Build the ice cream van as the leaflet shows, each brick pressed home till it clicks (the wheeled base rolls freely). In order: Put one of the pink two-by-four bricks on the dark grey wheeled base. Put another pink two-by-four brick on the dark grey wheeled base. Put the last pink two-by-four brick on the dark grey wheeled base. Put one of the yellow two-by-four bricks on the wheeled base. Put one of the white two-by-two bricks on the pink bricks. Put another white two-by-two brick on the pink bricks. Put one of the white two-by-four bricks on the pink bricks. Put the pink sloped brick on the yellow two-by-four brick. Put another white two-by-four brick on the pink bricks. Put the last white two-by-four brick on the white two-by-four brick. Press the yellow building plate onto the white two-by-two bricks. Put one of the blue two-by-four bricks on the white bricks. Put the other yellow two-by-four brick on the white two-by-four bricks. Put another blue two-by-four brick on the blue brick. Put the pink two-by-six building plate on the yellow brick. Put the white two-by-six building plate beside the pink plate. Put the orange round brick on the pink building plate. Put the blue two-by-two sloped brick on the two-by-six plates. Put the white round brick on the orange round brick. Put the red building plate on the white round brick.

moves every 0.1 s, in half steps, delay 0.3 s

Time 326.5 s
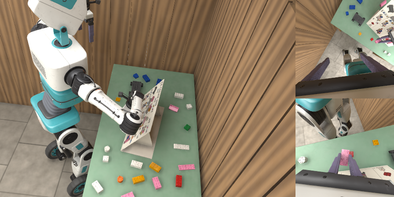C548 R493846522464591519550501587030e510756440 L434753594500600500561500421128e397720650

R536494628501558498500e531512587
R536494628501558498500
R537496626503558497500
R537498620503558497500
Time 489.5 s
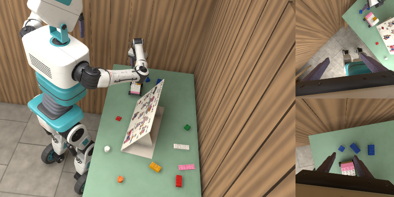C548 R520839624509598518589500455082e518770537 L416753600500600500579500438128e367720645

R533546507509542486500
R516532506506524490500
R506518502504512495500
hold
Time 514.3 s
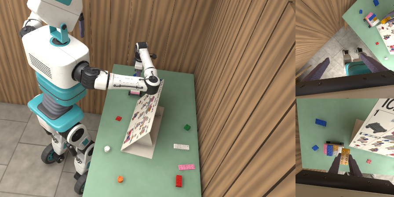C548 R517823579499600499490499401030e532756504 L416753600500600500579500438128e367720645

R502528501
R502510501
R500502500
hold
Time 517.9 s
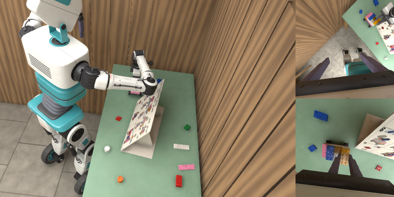C548 R516840584500600501493501400030e530765510 L416752599500600500579500438128e367720645

R501506490
R500502494
hold
hold
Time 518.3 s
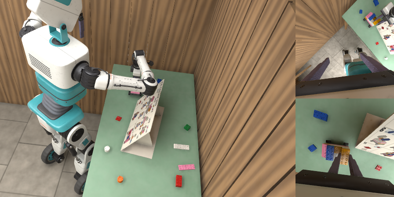C548 R516840584500600500493500400030e530765510 L416753600500600500579500438128e367720645

hold
hold
R500502500500500500514
hold
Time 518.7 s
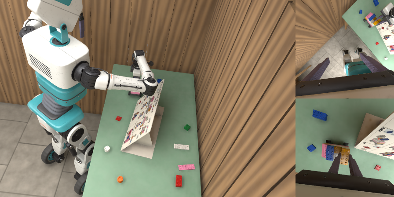C548 R516840583500600500493500400030e530765510 L416752600500600500579500438128e367720645

hold
hold
hold
hold
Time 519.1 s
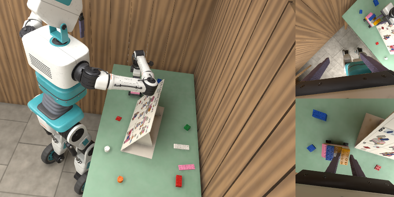C548 R516840583500600500493500400044e530765510 L416753600500600500579500438128e367720645

R502480501
R505462504501496498500
R521458515501478493500
R541464529500458487500
R559482542500446484500
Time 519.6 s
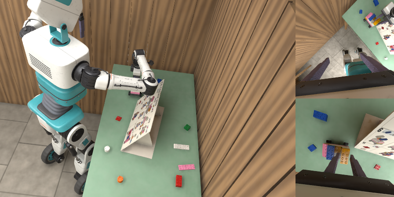C548 R516837583500600500493500400044e530764510 L416753600500600500579500438128e367720645

R568502550503442484506
R570512551507442482500
R568516553510442482500
R568518555511440483500
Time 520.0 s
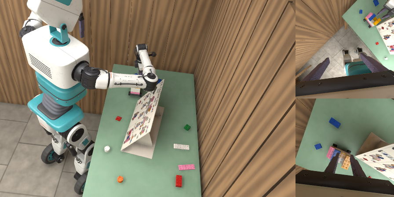C548 R526831591509600502526500404044e530760514 L416753600500600500579500438128e367720645

R567518557512440486500
R566518556513440488500
R563518556518442489500
R558516552518444491500
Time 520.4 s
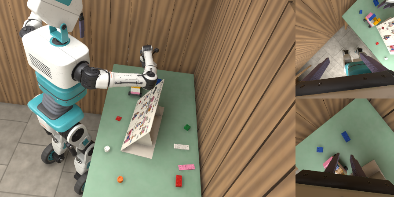C548 R541835602517597515566500425044e529761517 L416753600500600500579500438128e367720645

R552514547516450493500
R540510536514462493500
R526508525510476495500
R512504513506488500500
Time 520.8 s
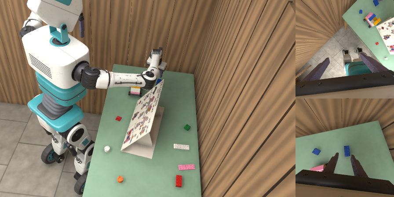C548 R555838614513594532592501460050e528763520 L416753600500600500579500438128e367720645

hold
R500500500501500498500
R500500500
hold
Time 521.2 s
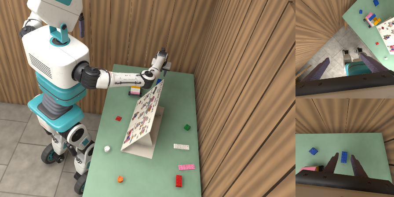C548 R560839618509592539597501476050e527765523 L416753600500600500579500438128e367720645

hold
hold
Re503488503
Re506472505
Re506468508
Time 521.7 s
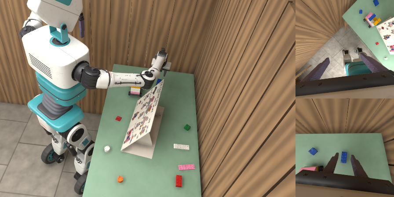C548 R560839618510591540597500476050e527765522 L416753600500600500579500438128e367720645

Re505466510
Re504464508
Re501462511
Re500468513
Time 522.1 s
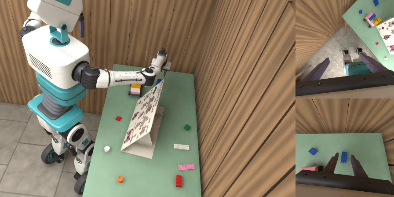C548 R560840618510591539597500476050e527761523 L416753600500600500579500438128e367720645

Re498470514
Re497470516
Re496468517
Re492470519 Le499500502
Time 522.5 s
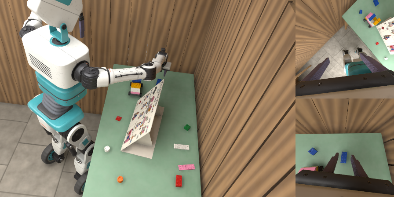C548 R560840618510591540597500475050e528753525 L416753600500600500579500438128e367720645

Re490472521
Re490472521
hold
hold
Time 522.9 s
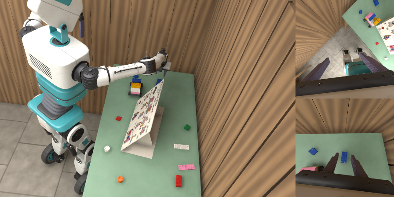C548 R560839619510591540597500476050e527746529 L416752600500600500579500438128e367720645

hold
hold
R498520499
R498540499e500536503 Le501500498
R500554500499500502500e497554503
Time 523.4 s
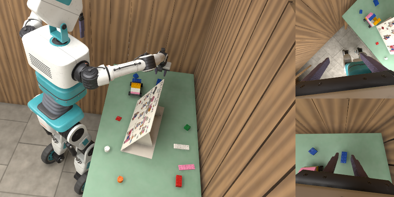C548 R560839619510591540597500476050e525742531 L416753600500600500579500438128e367720645

R501558498e495556506
R500548500
R500532500
R499516502
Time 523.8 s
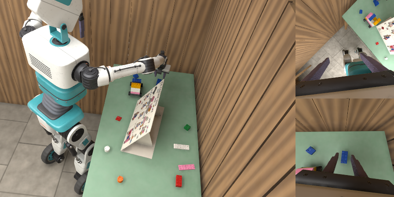C548 R559847618510592539597500476050e525749532 L416753600500600500579500438128e367720645

hold
hold
hold
hold
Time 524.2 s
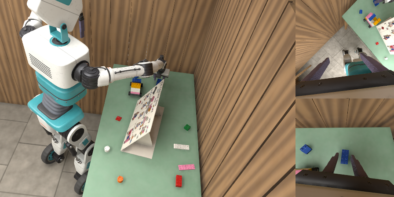C548 R559855618509592539597501476050e524756533 L416753600500600500579500438128e367720645

R504502501500496500500
R506506502500494500500
R502516501
R499524502
R500526500
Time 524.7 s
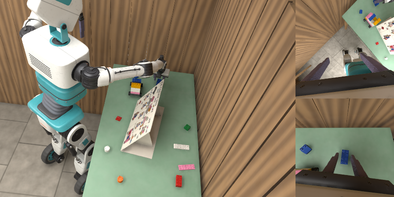C548 R560855618509592539597500477050e524757533 L416753600500600500579500438128e367720645

R500522500
R502514501
R500508500
hold
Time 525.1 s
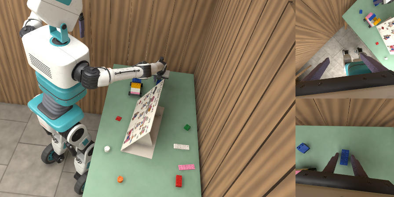C548 R560859619508592539598500478050e522761535 L416753600500600500579500438128e367720645

R500500500
hold
R500500500500500500460
R500500500500500500460
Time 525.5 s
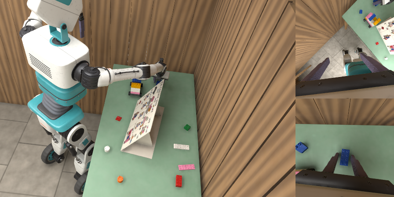C548 R560861619508592539598500478050e521763535 L416753600500600500579500438128e367720645

R500500500500500500460
hold
R500500500500500500460
R500500500500500500469
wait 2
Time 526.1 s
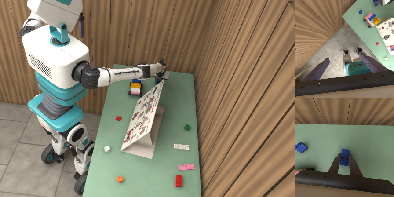C548 R560861619509592539598500478031e521763535 L416753600500600500579500438128e367720645

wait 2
R500480500
R498458499500502500500
R488438495500520500500
R476434488500540500500
R464444480498546499500e504406498
R457460477499548502500e493422505
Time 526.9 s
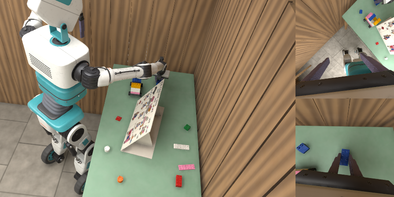C548 R560857619509591540597500477031e523759534 L416753600500600500579500438128e367720645

R453466476499548502500e491442508
R445466475499552502500e492458504
R440466472499556502500e494472500
R436462470499560502500e497486500
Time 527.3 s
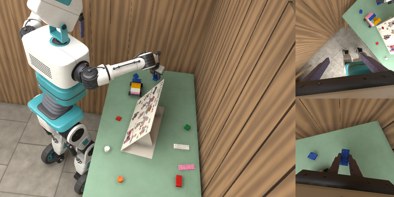C548 R553845615522591535585500448031e524738533 L416753600500600500579500438128e367720645

R432460469500564500500e500502500
R429460466500566500500e499514507
R428464465499564502500e490506521
R429478466499560502500e480494533
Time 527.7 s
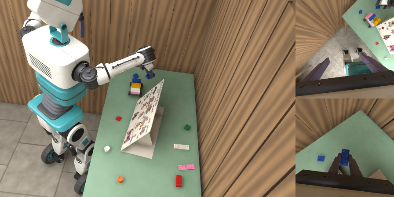C548 R539836609533591523557500418031e523731533 L416752600500600500579500438128e367720645

R434492470499556502500
R457510479499538502500
R482524490499520502500
R495520496
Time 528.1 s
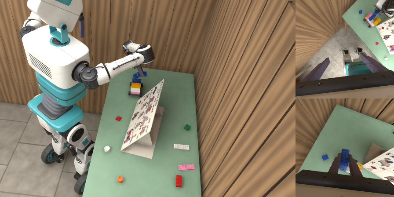C548 R524829602540591506513501401031e521731536 L416752600500600500579500438128e367720645

hold
hold
hold
hold
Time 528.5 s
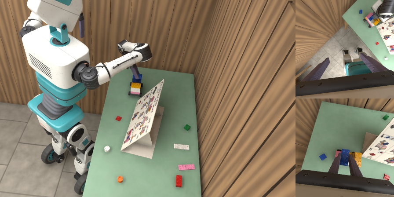C548 R518832599540592497493500400031e519734541 L416753600500600500579500438128e367720645

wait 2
R499504502
R499508504
R499516502
R500522500
R500522500
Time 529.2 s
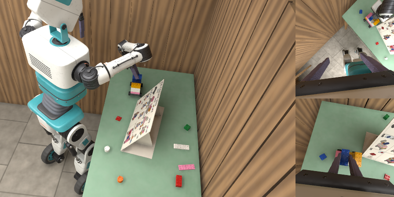C548 R518832599540592498494500400031e519734541 L416753600500600500579500438128e367720645

R500516500
R500512500
R500510500
R500506500
